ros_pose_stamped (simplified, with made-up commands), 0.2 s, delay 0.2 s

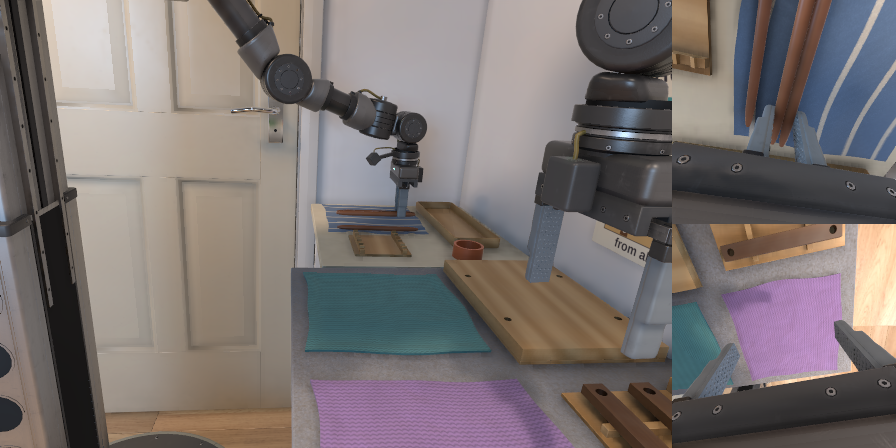R 520 -401 180, 0 0 -100, 0 -100 0, 110. L 597 338 41, 0 0 -100, 8 100 0, 23. Base. Camera 267 -686 335, 15 94 -30, 99 -15 5
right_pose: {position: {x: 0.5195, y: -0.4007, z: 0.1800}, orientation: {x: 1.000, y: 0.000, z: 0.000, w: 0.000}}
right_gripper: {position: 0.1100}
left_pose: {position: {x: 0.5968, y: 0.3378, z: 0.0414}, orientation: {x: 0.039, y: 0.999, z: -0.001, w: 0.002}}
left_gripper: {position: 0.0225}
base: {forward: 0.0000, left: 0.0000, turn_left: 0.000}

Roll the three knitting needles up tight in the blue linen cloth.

right_pose: {position: {x: 0.5193, y: -0.4016, z: 0.1797}, orientation: {x: 1.000, y: 0.000, z: 0.000, w: 0.000}}
left_pose: {position: {x: 0.5984, y: 0.3589, z: 0.0163}, orientation: {x: 0.043, y: 0.999, z: -0.001, w: 0.002}}
left_gripper: {position: 0.0000}
base: {forward: -0.0001, left: 0.0000, turn_left: 0.000}
